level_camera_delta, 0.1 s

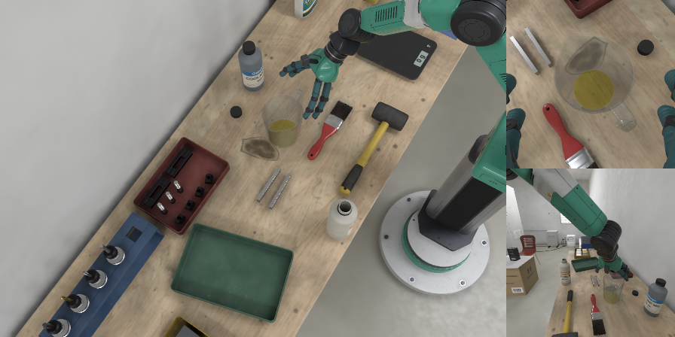R 42 1191 720, -56 79 -25, -40 0 92, 126, tips 18 -74 147, 18 74 147, -18 74 147, -18 -74 147. Camera 1409, -7 92 39, 100 7 0

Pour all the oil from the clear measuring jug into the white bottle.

R489515497500498500500m500500500r500500500
